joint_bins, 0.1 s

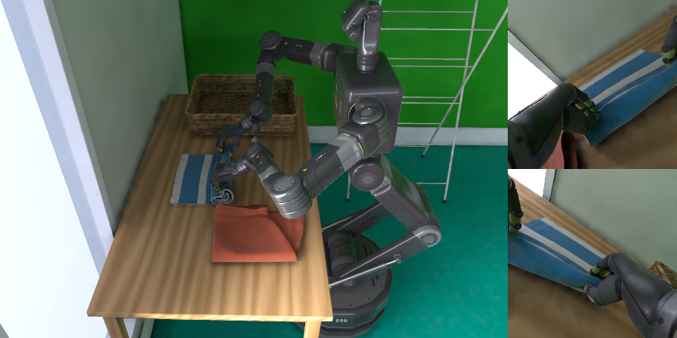R joints 93 35 -123 115 18 -59 115, 486 -94 51, 17 15 -97, 98 3 18, 8, tips 17 38 123, 21 63 126, 4 61 125, -13 58 122, -27 57 110. L joints 73 42 -98 115 18 -64 94, 488 103 54, 17 -15 -97, -98 3 -18, 0, tips 16 -43 122, 19 -59 126, 4 -57 124, -12 -53 122, -27 -54 110. Torso joints 271. Base. Camera 346 1301 1080, 2 -78 -62, -100 -2 0

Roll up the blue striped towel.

135 126 126 125 144 135 121 1 128 128 128 128 128 128 128 128 128 128 128 128 128 128 128 133 127 129 125 143 129 121 0 128 127 127 128 128 128 128 128 128 128 128 128 128 129 128 127 128 128 128
